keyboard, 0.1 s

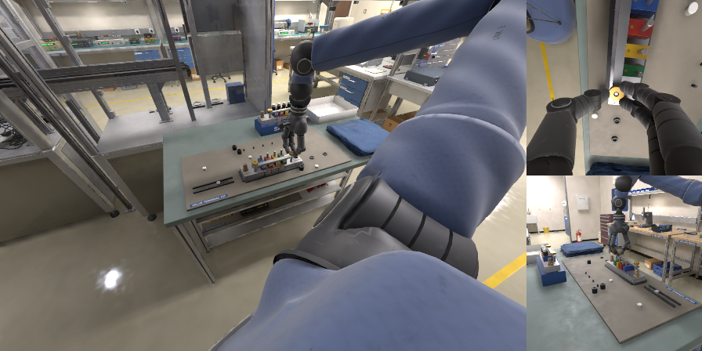R 131 479 649, 0 100 0, -40 0 92, 15, tips 0 -19 176, 15 18 177, -15 20 178. Base. Head -48 44. Camera 585, 0 70 72, 100 0 0

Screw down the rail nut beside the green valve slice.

> z6 thumb 0 -1 0 index 0 2 0
